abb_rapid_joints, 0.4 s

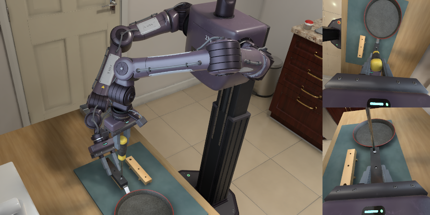R joints 80 7 -128 56 -6 36 -110, 563 94 56, -7 73 -68, 100 9 -1, 30. L joints 119 22 -128 85 -66 29 74, 556 154 248, 0 0 -100, 97 24 0, 29. Torso joints 828. Base. Camera 925 927 1042, -45 -67 -60, -86 51 7
T_ROB_R: MoveAbsJ [79.9,7.4,-127.9,55.7,-6.5,36.5,-109.7], vmax, fine, tool0;
T_ROB_R: g_MoveTo 29.6;
T_ROB_L: MoveAbsJ [119.1,22.0,-128.4,84.7,-65.9,29.1,73.9], vmax, fine, tool0;
T_ROB_L: g_MoveTo 28.5;
Set_torso [828.4];
Set_base [0.0,0.0,0.0];

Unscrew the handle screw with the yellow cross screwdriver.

T_ROB_R: g_MoveTo 0.0;
T_ROB_L: MoveAbsJ [119.4,21.5,-128.7,84.6,-65.7,29.1,21.0], vmax, fine, tool0;
T_ROB_L: g_MoveTo 0.5;
Set_base [-0.1,0.0,0.0];
